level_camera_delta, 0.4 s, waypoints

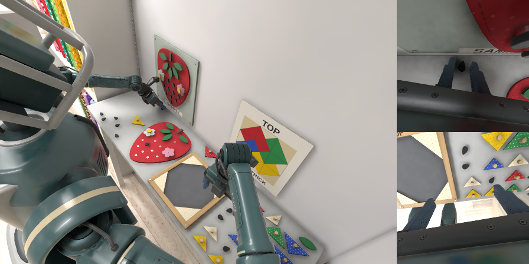R 122 573 301, 0 100 1, 72 0 -69, 110. L -139 709 919, 54 79 29, 48 0 -88, 28. Base. Camera 742, 7 70 71, 100 -9 0

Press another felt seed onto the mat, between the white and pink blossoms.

R500500500 L502504502500500500500 B500500500
